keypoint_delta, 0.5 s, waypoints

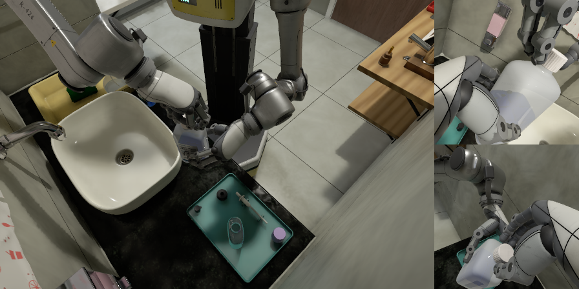R -92 486 367, 1 100 0, 96 -1 -29, 35, tips 14 25 134, 26 76 135, 7 76 135, -11 44 71. L -87 592 364, -85 46 24, 27 0 96, 51, tips 13 -17 134, 25 -83 135, 6 -84 135, -11 -84 131. Base. Camera 856, -4 85 52, 100 4 0

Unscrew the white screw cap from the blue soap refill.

R498500501524499490475499509t501506499i500495500m500493499r500500500 L500499500497500486505500515t502460488i499523495m500511498r500505500 B500500500
